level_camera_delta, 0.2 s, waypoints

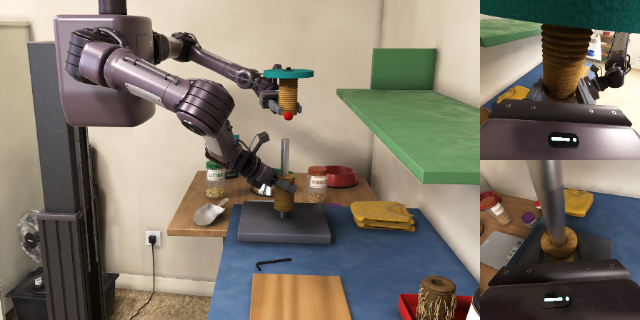R 132 431 1310, 79 53 32, 38 0 -93, 56. L 149 238 1463, 28 20 -94, -96 0 -29, 57. Base. Camera 556, 0 26 96, 100 0 0

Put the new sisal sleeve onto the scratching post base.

R499521500500500500490 L500500500500500500490 B500500500
